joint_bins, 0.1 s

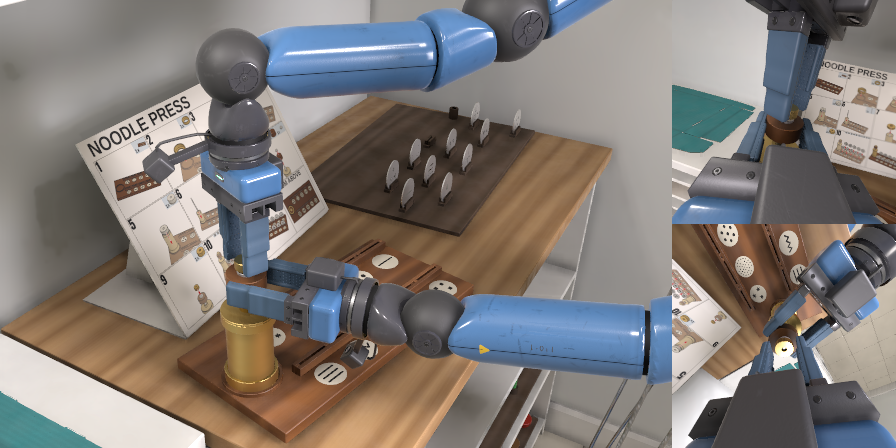R joints -34 58 36 0 -93 167, 614 142 203, -1 0 -100, -73 68 0, 34. L joints -8 -5 86 -1 10 1, 612 141 166, 99 -14 2, -14 -99 0, 47. Torso joints 805. Base. Camera 384 842 670, 15 -85 -50, -98 -18 1

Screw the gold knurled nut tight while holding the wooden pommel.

128 128 128 128 128 106 93 128 128 128 128 128 128 81 128 128 128 128
